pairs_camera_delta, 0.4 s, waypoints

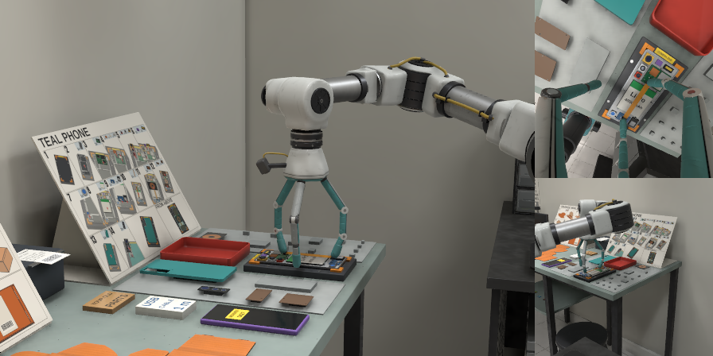R 71 142 1561, 0 98 19, 31 -18 93, 100, tips 0 -55 199, 50 28 200, -50 27 200. Base. Camera 476, 0 -98 -19

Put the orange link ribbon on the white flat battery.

position x=+0 y=+6 z=+3 rotation rx=+0.1 ry=+0.4 rz=+0.1 grip=-14 thumb thumb_x=+0 thumb_y=+0 thumb_z=+0 index index_x=-20 index_y=-4 index_z=-2 middle middle_x=+19 middle_y=-2 middle_z=-1 | base forward=+0 left=+0 turn_left=+0.0
